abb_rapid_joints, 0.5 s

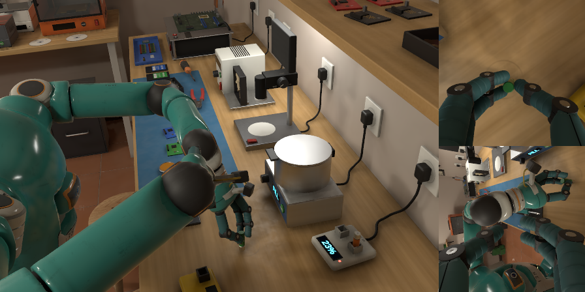R joints 95 107 -55 115 -26 56 -63, 445 -194 274, 16 83 -54, 1 -54 -84, 20, tips 0 -19 145, 12 18 146, -12 18 146. L joints 108 26 -69 89 -111 80 -43, 526 -122 46, 28 -23 -93, -63 -78 0, 6, tips 0 11 145, 12 -11 146, -12 -13 147. Torso joints 393. Camera 389 -846 747, 12 84 -53, 98 -19 -7
T_ROB_R: MoveAbsJ [94.9,107.1,-54.9,115.4,-25.6,55.8,-62.5], vmax, fine, tool0;
T_ROB_R: g_MoveTo 20.4;
T_ROB_R: Set_thumb [0.0,-19.3,145.1];
T_ROB_R: Set_index [11.5,18.3,146.4];
T_ROB_R: Set_middle [-11.5,18.3,146.1];
T_ROB_L: MoveAbsJ [107.9,26.1,-69.0,89.2,-111.3,79.7,-42.7], vmax, fine, tool0;
T_ROB_L: g_MoveTo 5.8;
T_ROB_L: Set_thumb [0.0,11.3,144.7];
T_ROB_L: Set_index [11.5,-10.8,146.0];
T_ROB_L: Set_middle [-11.5,-12.5,146.5];
Set_torso [393.1];

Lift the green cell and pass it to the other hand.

T_ROB_R: MoveAbsJ [94.2,107.2,-55.1,115.8,-23.8,54.6,-63.9], vmax, fine, tool0;
T_ROB_R: Set_index [11.5,18.0,146.3];
T_ROB_R: Set_middle [-11.5,18.4,146.0];
T_ROB_L: MoveAbsJ [108.4,26.3,-68.6,89.3,-110.8,80.2,-42.7], vmax, fine, tool0;
T_ROB_L: g_MoveTo 3.0;
T_ROB_L: Set_thumb [0.0,10.1,144.5];
T_ROB_L: Set_index [11.5,-9.4,145.7];
T_ROB_L: Set_middle [-11.5,-10.0,145.6];
